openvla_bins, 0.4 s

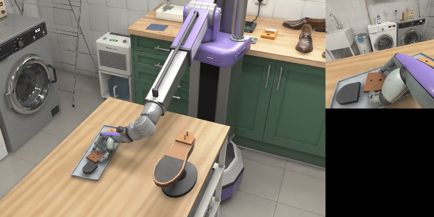R -258 181 1457, -56 83 2, -63 -44 64, 28, tips 15 12 122, 15 77 123, 6 33 81, -9 30 74, -17 31 65. Base. Camera 1844, -1 -83 -56

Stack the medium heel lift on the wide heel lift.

128 123 124 128 128 128 32 129 131 127 129 124 127 128 127 124 128 127 125 128 128 125 128 128 128
